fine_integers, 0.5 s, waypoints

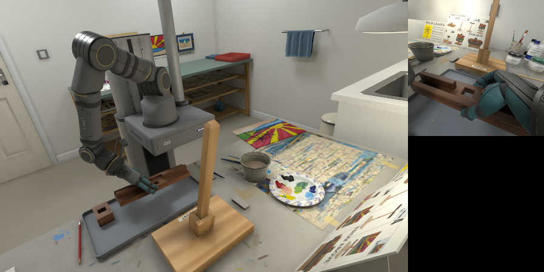R 223 -153 66, 0 61 -79, 100 0 0, 51, tips 12 8 105, 18 71 105, 3 71 105. Base. Camera 868 -339 551, -74 49 -45, 59 80 -10
22328,-15267,6633,-18435,-18389,-6315,5071,1206,777,10468,1784,7077,10550,324,7139,10492,0,0,0

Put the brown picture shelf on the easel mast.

35390,-14351,22314,-18287,-17750,-5480,3587,1368,2815,10234,1769,5768,10443,312,6352,10393,0,4,0
